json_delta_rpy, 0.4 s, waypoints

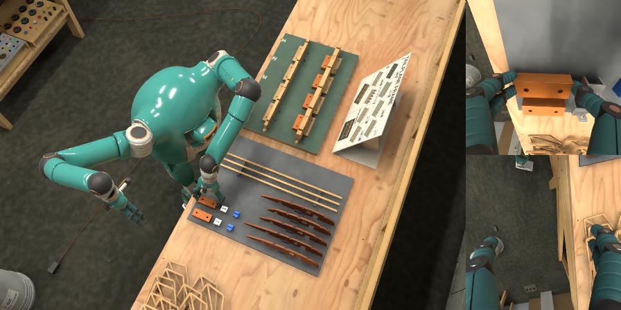R 225 -455 236, 4 3 -100, 98 18 5, 126, tips 0 -75 146, 12 74 147, -12 74 147. L 349 -186 32, 8 -24 -97, 95 32 0, 72, tips 0 45 145, 12 -44 147, -12 -44 147. Base. Camera 930 -514 1681, -35 29 -89, 72 69 -6

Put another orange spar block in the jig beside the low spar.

{"right": {"position": {"x": -0.9, "y": -0.9, "z": 0.1}}, "left": {"position": {"x": 0.7, "y": 28.3, "z": 40.0}, "rotation": {"roll": -0.1, "pitch": -0.2, "yaw": -0.3}, "grip": 0.45, "thumb": {"thumb_x": 0.0, "thumb_y": -16.7, "thumb_z": -1.5}, "index": {"index_x": 0.0, "index_y": 13.0, "index_z": -1.0}, "middle": {"middle_x": 0.0, "middle_y": 15.0, "middle_z": -1.1}}, "base": {"forward": 0.0, "left": -0.3, "turn_left": 0.0}}
